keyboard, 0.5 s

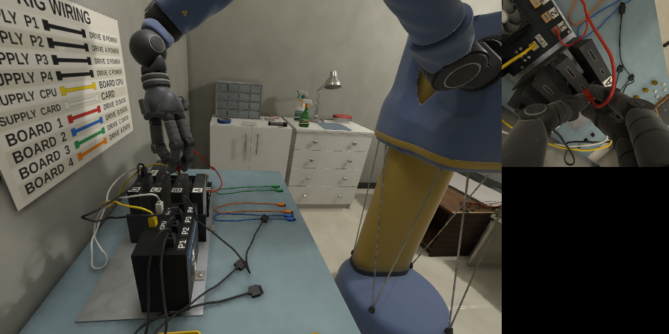R -171 228 500, 23 94 -25, 80 -33 -50, 0, tips 0 -6 176, 15 14 180, -15 3 177. Base. Camera 1231, 3 41 91, 100 -7 0

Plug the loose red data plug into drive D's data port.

> d13 r5 w100 q2 j1 thumb 0 1 -1 index 0 -1 0
